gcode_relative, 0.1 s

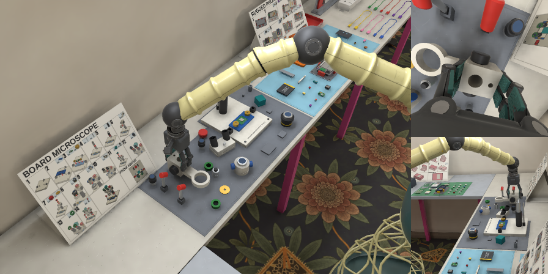R 962 -116 70, 0 0 -100, 89 -46 0, 65. Camera 677 793 1204, 13 -67 -73, -98 -20 0

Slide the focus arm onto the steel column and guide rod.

G91 G1 X-6.0 Y-19.0 Z14.3 A0.0 B0.0 C0.0 S51.9
